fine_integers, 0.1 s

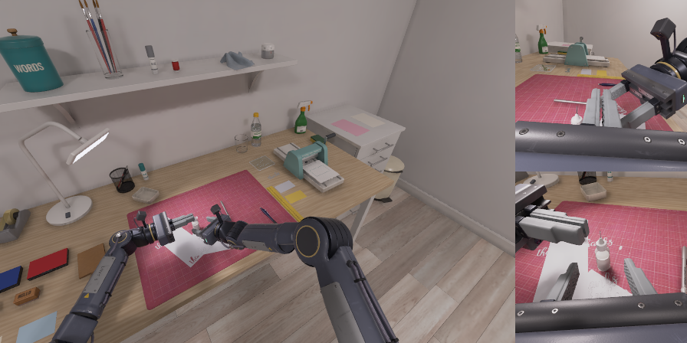R 539 354 807, 36 81 -47, 91 -41 0, 62. L 527 387 856, 68 -73 0, -73 -68 0, 3. Camera 57 23 1500, 76 18 -62, 23 -97 0
53888,35418,80717,-19235,-12493,-11589,6242,52672,38747,85558,17394,-7605,17336,314

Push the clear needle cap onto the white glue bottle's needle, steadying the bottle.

54247,36180,80113,-19239,-12496,-11585,5242,52676,38759,85545,17394,-7600,17333,0
